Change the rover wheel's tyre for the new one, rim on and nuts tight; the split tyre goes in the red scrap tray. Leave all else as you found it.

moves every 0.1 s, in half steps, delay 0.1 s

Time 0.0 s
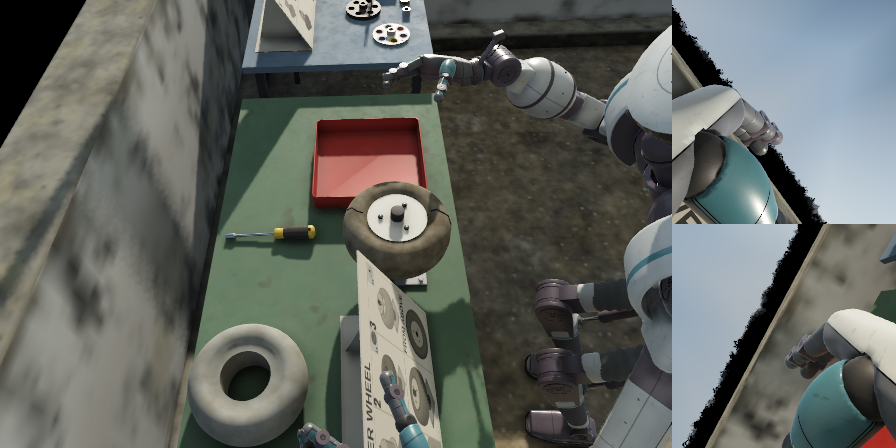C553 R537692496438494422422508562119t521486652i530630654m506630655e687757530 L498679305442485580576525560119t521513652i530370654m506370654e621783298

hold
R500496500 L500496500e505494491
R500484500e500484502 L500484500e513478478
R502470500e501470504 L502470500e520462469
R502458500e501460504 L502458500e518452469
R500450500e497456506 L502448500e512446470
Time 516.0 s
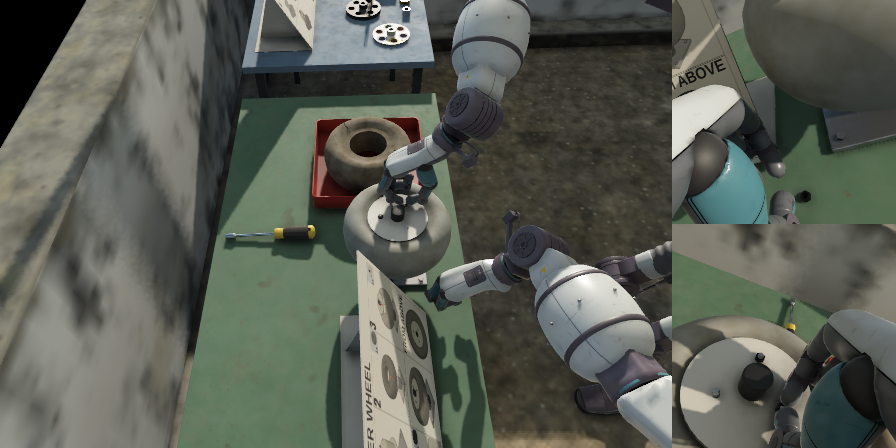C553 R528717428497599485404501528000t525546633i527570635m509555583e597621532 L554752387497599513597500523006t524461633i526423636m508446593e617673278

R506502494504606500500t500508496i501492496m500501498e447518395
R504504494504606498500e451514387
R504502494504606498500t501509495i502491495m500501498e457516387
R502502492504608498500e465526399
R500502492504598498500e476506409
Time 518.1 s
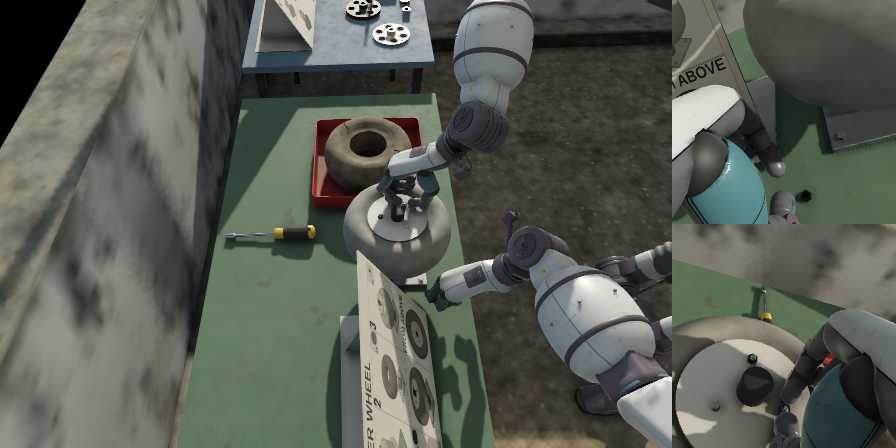C553 R528718427497599488404501529002t524542633i527573635m509556582e594615524 L554752387497599514597500523006t524461633i526423636m508446593e617673278

R494498500494418500500m500499505
R496498498496434500500m500500502e519482522
R496496500496466502500m500499502
hold
R500498500498498500500m500500502
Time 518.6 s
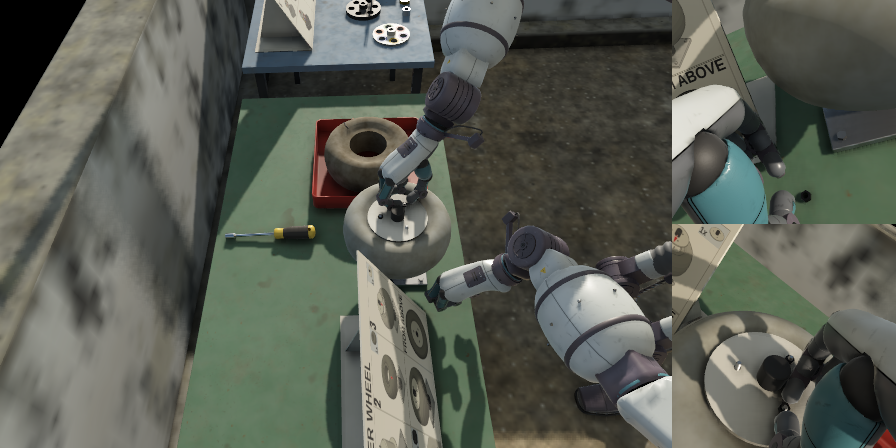C553 R528718427505599487407500464001t524543633i527574635m509555589e601611533 L554752387497599513597500523006t524461633i526423636m508446593e617673278

R500500500m500500502
Rm500500502
Rt500503500i500498500m500500502
Rt500505500i500495500e500510504
R500500500500502500500e502518512
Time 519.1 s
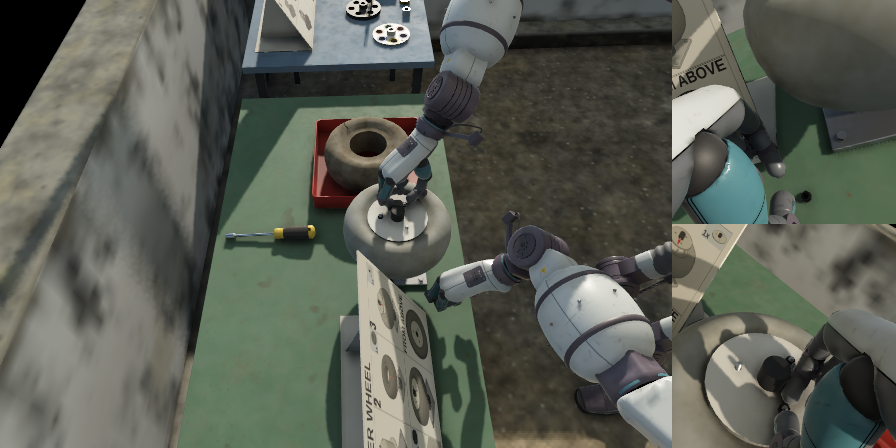C553 R528718427505599487407500464000t524544633i527573635m509554592e601611534 L554751387497599513597500523006t524461633i526423636m508446593e617672278

Rt500504500i500500501e502520512
Rt500499500i500499499
Rt501503498i501495498m500500498e500512504
R500500500500502500500t501501499i501495498m500500496
Rt501502498
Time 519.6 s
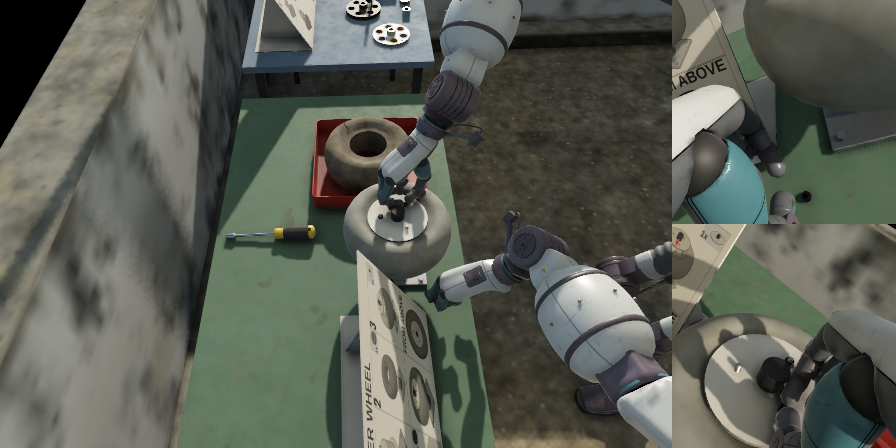C553 R527717427505599487406500465000t524547633i527571635m509554592e601615536 L554751387497599513597500523006t524461633i526423636m508446593e617673278

Rt500503498m500500496
Rt500504498i501495498m500500496
R504502500500514500500m500500496e500520508
R504502502500546498500t500505498i501494497m500500497e492548506
R506502502500574498500t501506498i501493497m500500497
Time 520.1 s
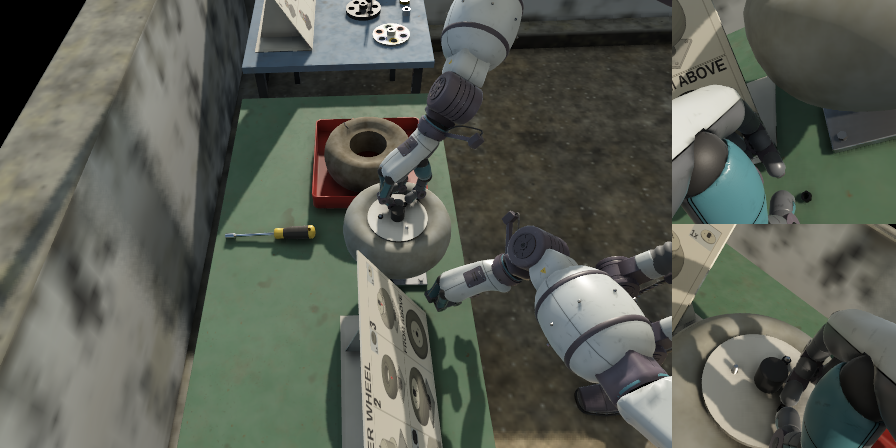C553 R527717427504599486405500469000t524547633i527571636m509555586e601617537 L554751387497599513597500523006t524461633i526423636m508446593e617672278

R508504500502592500500t501506497i501493496e465528453
R508502498504602500500t501507497i501492497m500500498e452510423
R506502496504606500500t501507496i502492496m500501498e445512405
R506502494504606500500t501508496m500501498e445516393
R504504494504606498500e449510385
